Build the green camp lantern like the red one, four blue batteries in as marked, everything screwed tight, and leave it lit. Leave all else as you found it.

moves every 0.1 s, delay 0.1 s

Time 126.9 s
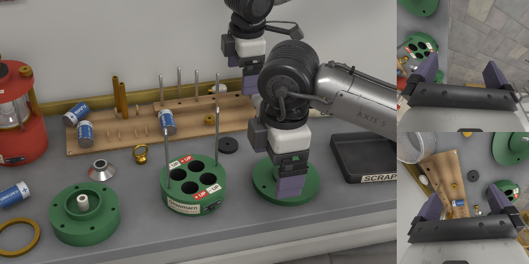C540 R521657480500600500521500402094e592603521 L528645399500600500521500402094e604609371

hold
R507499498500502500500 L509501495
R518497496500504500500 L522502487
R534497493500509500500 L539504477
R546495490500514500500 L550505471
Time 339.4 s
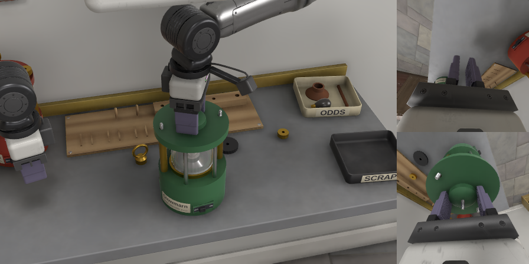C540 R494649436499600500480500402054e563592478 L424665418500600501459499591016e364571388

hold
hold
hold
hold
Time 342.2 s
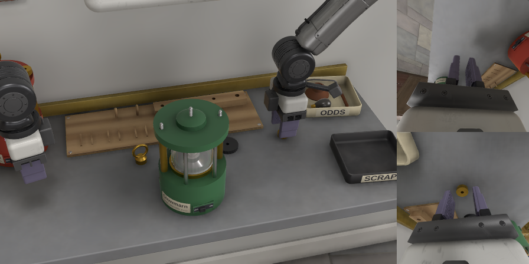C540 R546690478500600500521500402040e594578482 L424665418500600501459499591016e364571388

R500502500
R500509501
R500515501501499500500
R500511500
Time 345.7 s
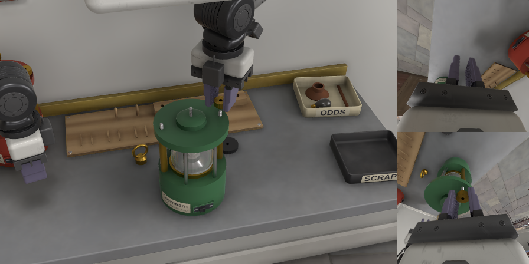C540 R507643440499600499590500456024e564574495 L424665418500600501459499591016e364571388

hold
hold
hold
R500503500
R500506500
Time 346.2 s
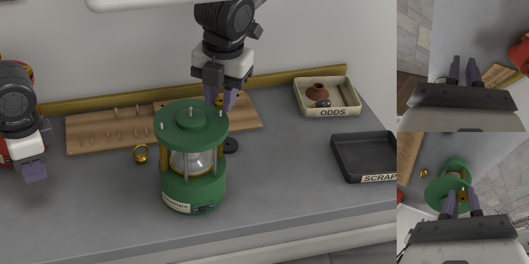C540 R507643441499600499590500456024e565574495 L424665418500600501459499591016e364571388

R500507500
R500506500
R500505500
R500505500
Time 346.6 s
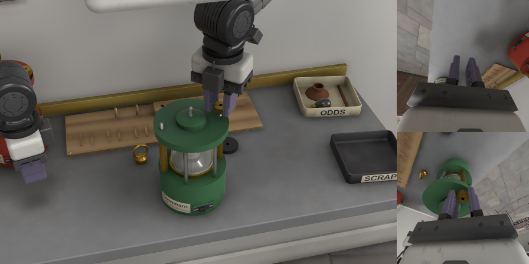C540 R507646440499600499590500456024e565575494 L424665418500600501459499591016e364571388

R500503500
hold
hold
hold
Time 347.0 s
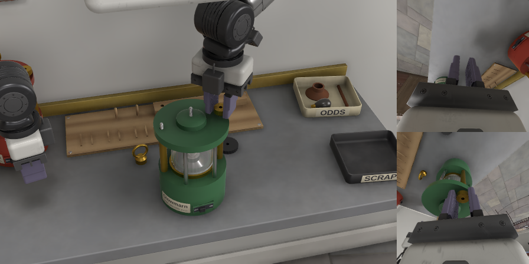C540 R507647441499600500590500456024e565575494 L424665418500600501459499591016e364571388

hold
hold
hold
R500501500500525500500e512510491
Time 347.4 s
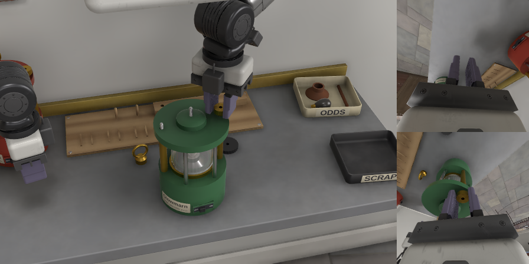C540 R507647441499600499590500456024e565575494 L424665418500600501459499591016e364571388

R500501500500549500500
R500501499500560500500
R500501499500561500500
R500501499500561500500e525525468
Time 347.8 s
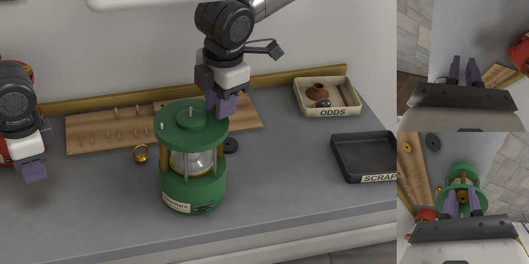C540 R507647441499600500532501405024e576586483 L424665418500600501459499591016e364571388

R500501499500561500500
R500501499500561500500
R500501499500561500500e516522464
R499501499500561500500
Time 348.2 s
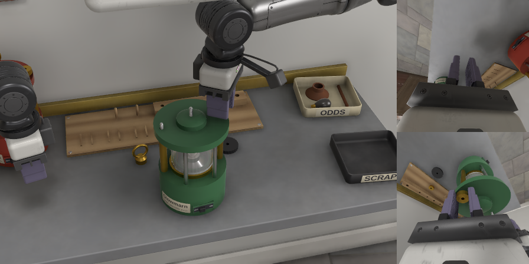C540 R507647441500600501447501415024e584595468 L424665418500600501459499591016e364571388

R499501499500561500500
R499501499500561500500e509518460
R499501499500561500500
R499501499500561500500e505515459
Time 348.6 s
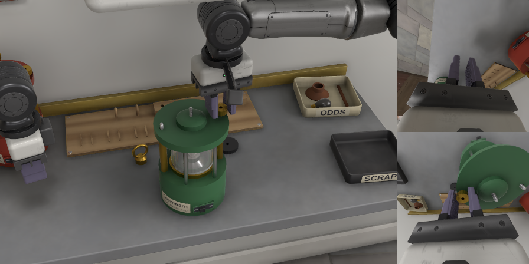C540 R508647441501600501401501488024e588603451 L424665418500600501459499591016e364571388

R499501499500561500500
R499501499500561500500
R499501499500561500500e497512453
R499501500500561500500
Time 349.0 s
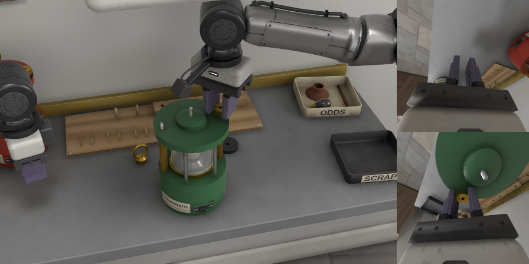C540 R508647441501600500428501569024e588608433 L424665418500600501459499591016e364571388

R499501500500561501500e491509452
R498501500500561501500
R498501500500557500500e476504433
R499501500500537500500e479501446
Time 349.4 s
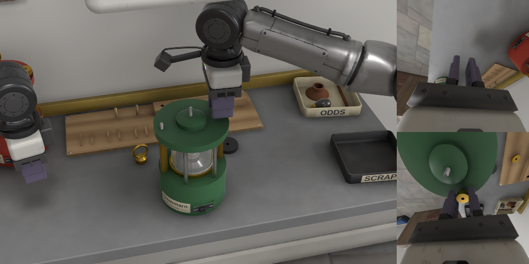C540 R508647441501600499506501600024e582611409 L424665418500600501459499591016e364571388

hold
hold
hold
hold
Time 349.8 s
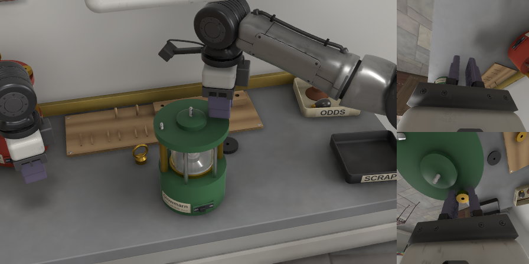C540 R508647440501600499518501598024e579611404 L424665418500600501459499591016e364571388

hold
hold
hold
hold
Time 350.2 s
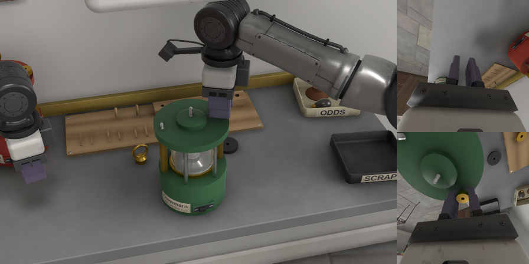C540 R508647440501600499518501598024e579611404 L424665418500600501459499591016e364571388

hold
hold
hold
hold
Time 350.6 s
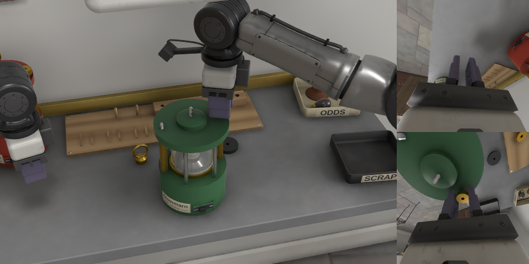C540 R508647440501600499518501598024e579611404 L424665418500600501459499591016e364571388

hold
hold
hold
hold
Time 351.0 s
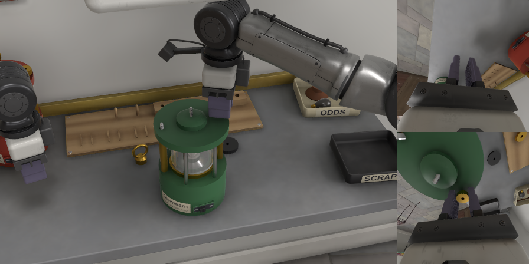C540 R508647440501600499518501598024e579611404 L424665418500600501459499591016e364571388

hold
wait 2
R500500500
hold
hold
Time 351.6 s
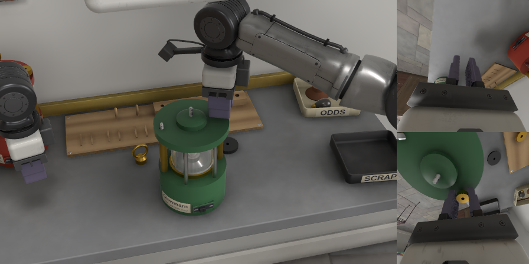C540 R508647440501600499518501598024e579611404 L424665418500600501459499591016e364571388

hold
R500500500500500500510
R500500500500500500504
R500500500500500500510
R500500500500486500500e498500495
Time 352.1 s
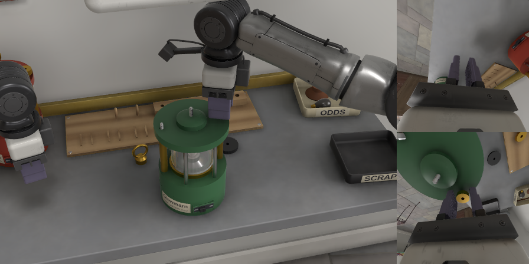C540 R508647440501600499518501598034e579611404 L424665418500600501459499591016e364571388

R500499500501463501500e502500501
R499498499501447501500
R500499501500443500500e520498550
R500500502500443500500
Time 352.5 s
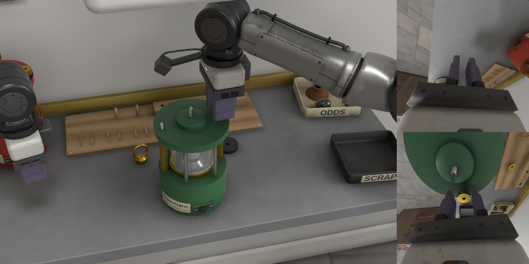C540 R507647440500600500454500589034e583611413 L424664418500600501459499591016e364571388

R501500501500442500500e516494553
R500500498499442500500
R500500500499442500500e507491549
R500500501500443500500
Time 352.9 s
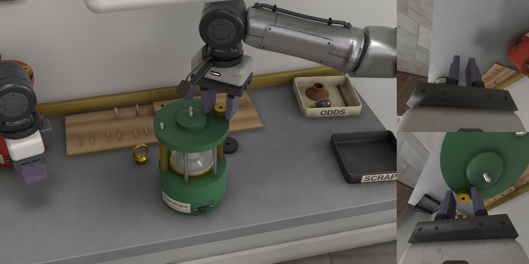C540 R507647440500600500403500523034e588608434 L424665418500600501459499591016e364571388

R501500501500443500500
R500500499500443500500e499487543
R499500500500443500500
R500500501500442500500
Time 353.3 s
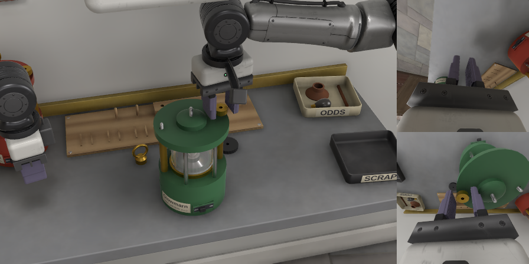C540 R507647440500600501418500443034e588603452 L424665418500600501459499591016e364571387

R501500500499442500500
R500500500499443500500
R500500500500443500500
R500500500500443500500
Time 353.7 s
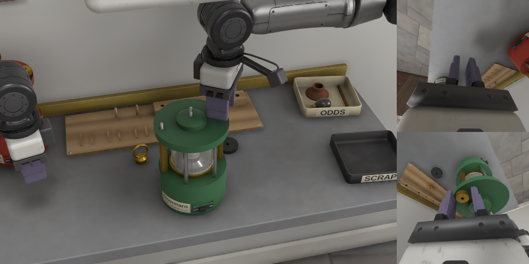C540 R508647440499600500488500401034e585596467 L424665418500600501459499591016e364571388

R500500500500442500500
R499500500500442500500
R499500500500443500500
R500500500500443500500
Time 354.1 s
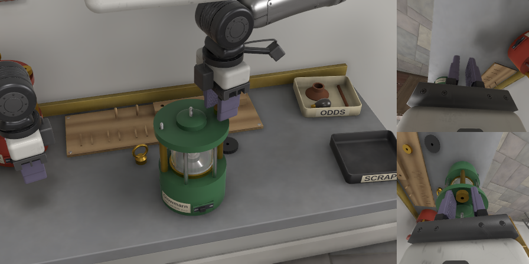C540 R507647440499600500567500426034e578588480 L424665418500600501459499591016e364571388

R500499500500443500500
R500499500500443500500e470473529
R500500500500443500494
R500500500500442500500
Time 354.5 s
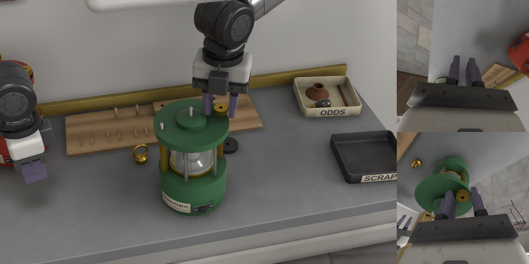C540 R507647440500600500600500501034e566577492 L424665418500600501459499591016e364571388

R500501500500442499487e473479516
R500501500500457499500e485489508
R500500500500480500500
R500500500500496500495
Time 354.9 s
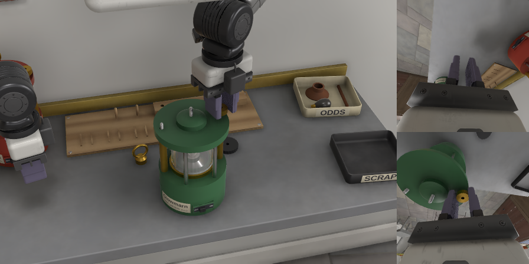C540 R508647440500600500582500557023e559571497 L424665418500600501459499591016e364571388

hold
hold
hold
R499500499500523500500e527522484
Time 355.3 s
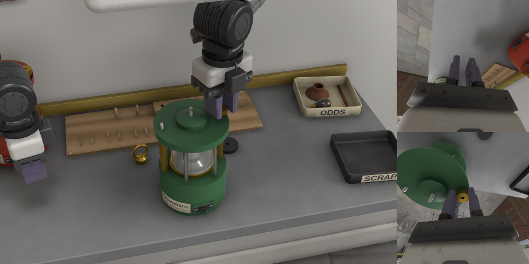C540 R508647440500600500582500557023e559571497 L424665418500600501459499591016e364571388

R499500500500546500500
R500501499500557501500
R499500500500558501500
R499500500500558500500
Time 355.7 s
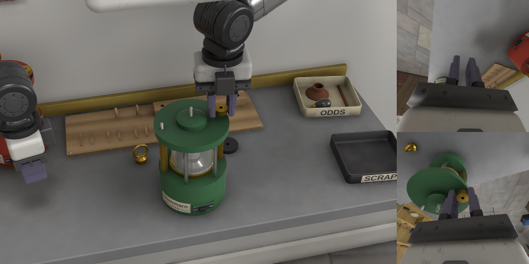C540 R508647440500600500599500486023e574584485 L424665418500600501459499591016e364571388

R499500500500557500500
R499500500500556501500
R499500500500557500500
R499500500500557500500e515518469
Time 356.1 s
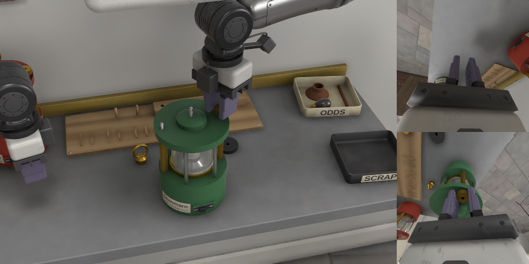C540 R507647440500600500556500417023e583593472 L424665418500600501459499591016e364571388

R499500500500557500500e512515473
R499500500500556500500
R499500500500556501500
R499500500500557501500
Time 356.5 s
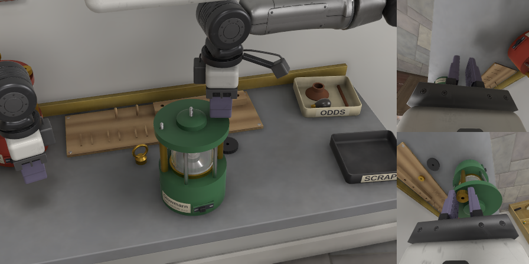C540 R507647441500600500477500403023e587600458 L424665418500600501459499591016e364571388

R499500500500557500500e506515463
R499500500500557500500
R499500500500557500500
R499500500500557500500
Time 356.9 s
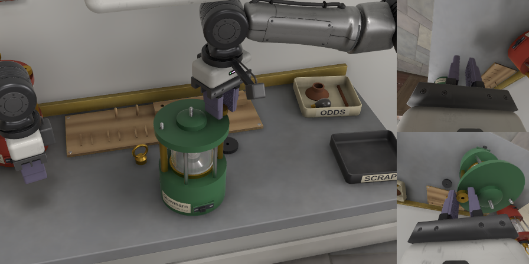C540 R508647441500600500412500452023e589606441 L424665418500600501459499591016e364571388

R499500500500557500500e497510458
R499500500500556500500
R499500500500556500500
R499500500501557500500e488506452
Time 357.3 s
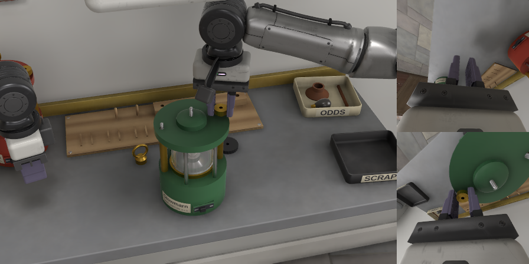C540 R508647441500600500406500533023e587610422 L424665418500600501459499591016e364571388

R499500500501557500500e483505446
R499500500500557500500
R499500500500557500500
R499500500500556500500e473496452
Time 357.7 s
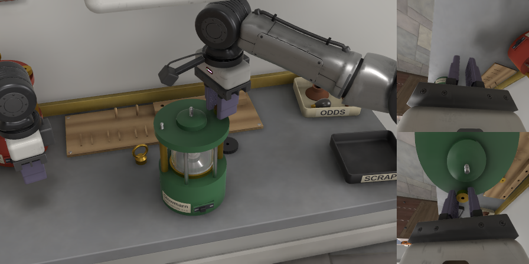C540 R508647441501600500462500592023e578611400 L424665418500600501459499591016e364571388

R499500500500553500500
R499501500500534500500
hold
hold
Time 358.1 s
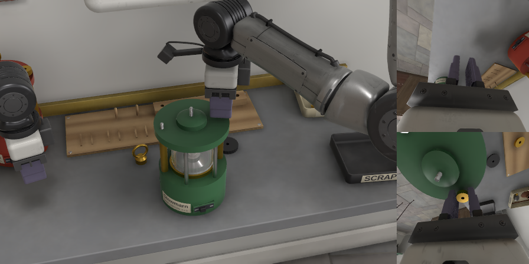C540 R508647441501600500512500599023e569609388 L424665418500600501459499591016e364571388

hold
hold
hold
hold
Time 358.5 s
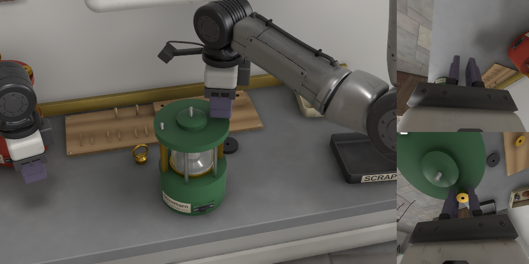C540 R508647441501600500512500599023e569609388 L424665418500600501459499591016e364571388

hold
hold
hold
hold
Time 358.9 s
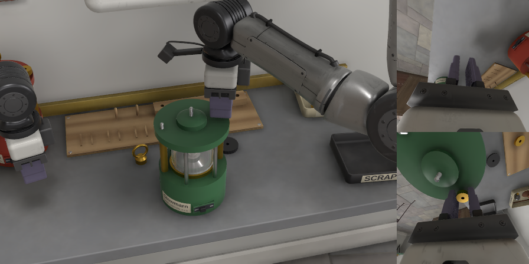C540 R508647441501600500512500599023e569609388 L424665418500600501459499591016e364571388

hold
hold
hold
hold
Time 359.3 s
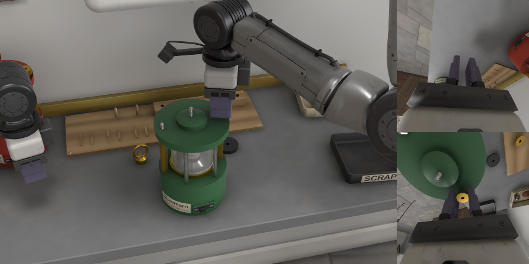C540 R508647441501600500512500599023e569609388 L424665418500600501459499591016e364571388

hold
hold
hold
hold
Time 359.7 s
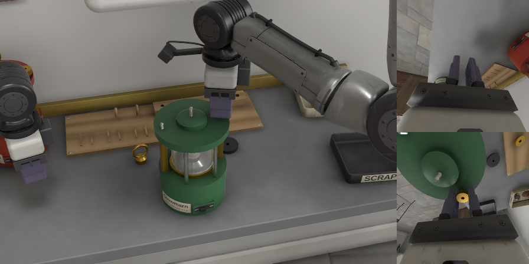C540 R508647441501600500512500599023e569609388 L424665418500600501459499591016e364571388

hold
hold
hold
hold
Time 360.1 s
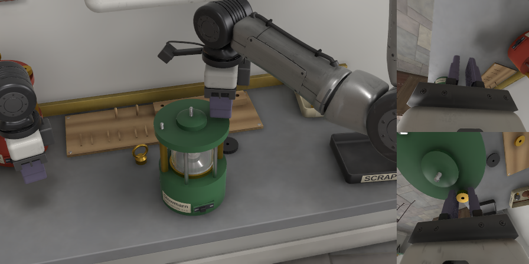C540 R508647441501600500512500599023e569609388 L424665418500600501459499591016e364571388

R499500500500499501510
R499500500500499501505
hold
hold
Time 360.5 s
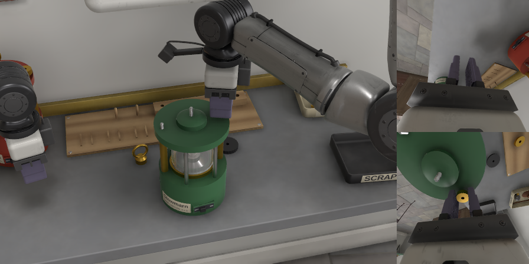C540 R508647440500600500512500599031e569609388 L424665418500600501459499591016e364571388

R499500500500497500504
R500499500500479500500e514504520
R500499500500457500500
R501499501500444500500e530505548
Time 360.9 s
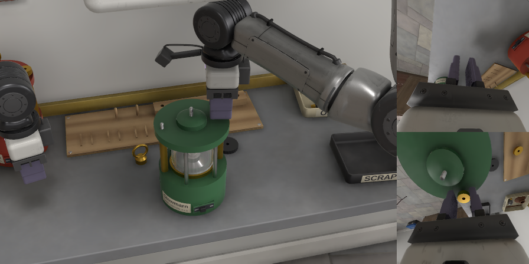C540 R508647440500600500481500598035e575610395 L424665418500600501459499591016e364571387

R500499500500442500500
R500500500500442500500e523500552
R500500500500442500500
R500500501500442500500
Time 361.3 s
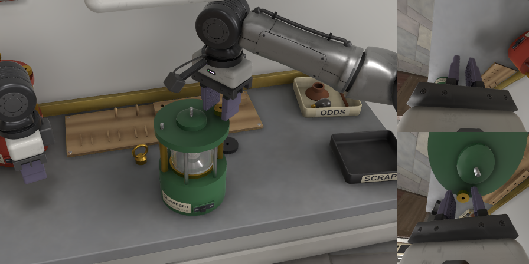C540 R508647440500600501413500550035e585611416 L424665418500600501459499591016e364571388

R499500500499442500500e512494549
R500500500499442500500
R501500500500443500500
R500500499500443500500e503488545
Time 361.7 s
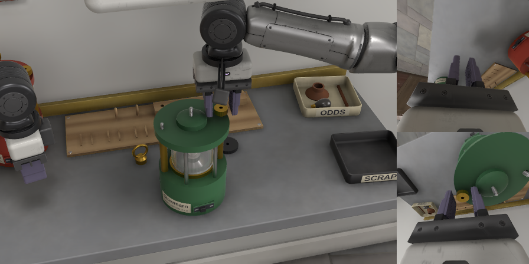C540 R508647441500600501405500468035e589607436 L424665418500600501459499591016e364571387

R499500500499442500500
R499500501499442500500
R500500500500442500500
R500500499500442500500
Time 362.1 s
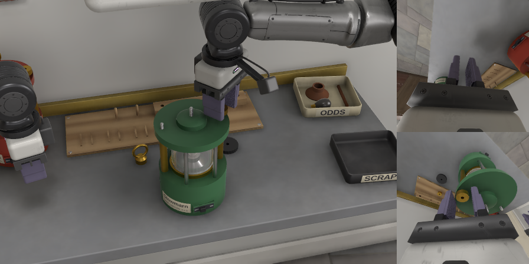C540 R508647440500600500462500407035e588602454 L424665418500600501459499591016e364571388

R500500500500443500500e491483540
R500500501500443500500
R500499501500443500500
R500499499499442500500
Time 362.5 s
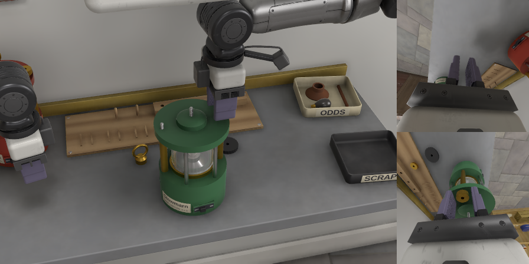C540 R508647441500600500544501410035e584594470 L424665418500600501459499591016e364571388

R500500499500442500500
R500500500500442500500
R500500500500442500500e475475533
R499500500500443500500
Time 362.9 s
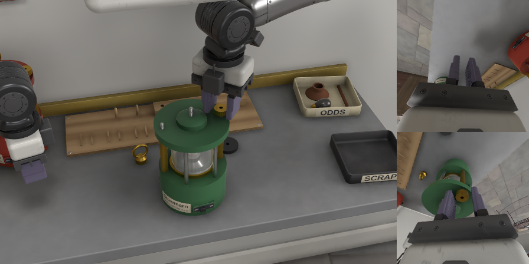C540 R508647440500600500597500475035e575585484 L424665418500600501459499591016e364571388

R499500501500443500493
R500500500500442499500
R501500500500445499486
R500500500500464500500
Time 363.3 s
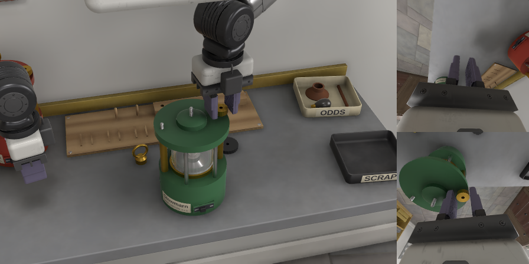C540 R508647440500600500584500555023e562574495 L424665418500600501459499591016e364571388

R499500500499486500496
hold
hold
hold
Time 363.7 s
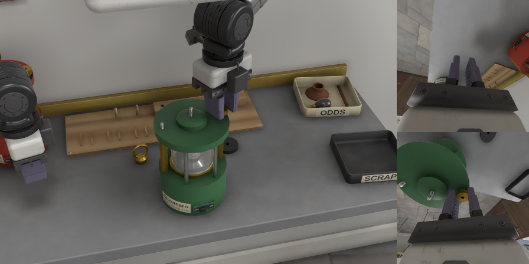C540 R508647440501600500576500565022e560572496 L424665418500600501459499591016e364571388

hold
hold
hold
hold
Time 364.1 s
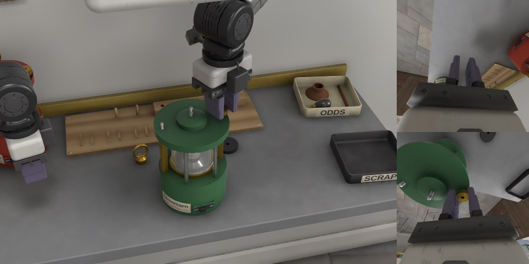C540 R508647440501600500576500565022e560572496 L424665418500600501459499591016e364571388

hold
hold
hold
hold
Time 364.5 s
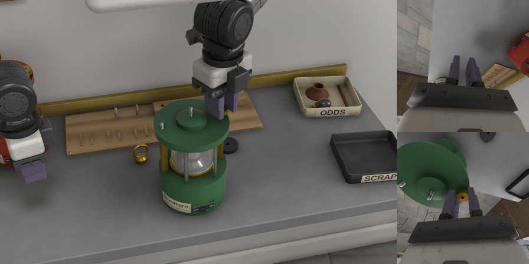C540 R508647440501600500576500565022e560572496 L424665418500600501459499591016e364571388

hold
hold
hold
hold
